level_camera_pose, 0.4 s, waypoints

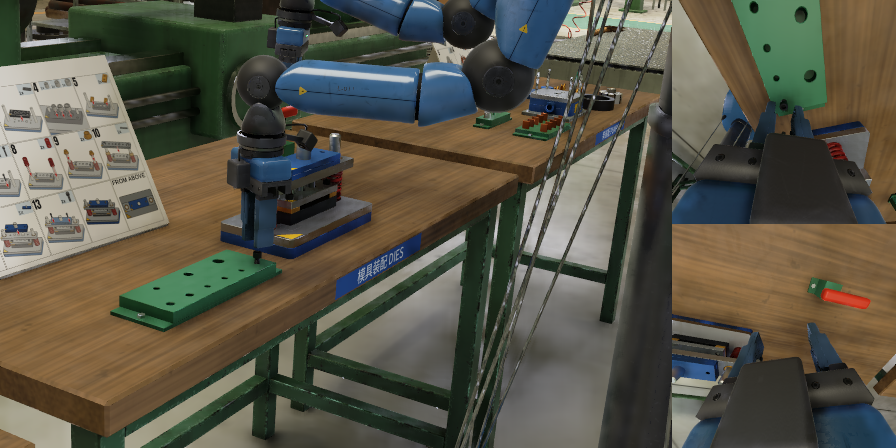R -69 341 1879, -5 100 2, 11 -1 99, 65. L -83 464 1378, 0 100 0, -56 0 83, 25. Base. Camera 529, 2 30 95, 100 -7 0
R483585720495600502511499599065 L479616595500600500444500583025 B500500500

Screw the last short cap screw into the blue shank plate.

L479621595500600500445500583025
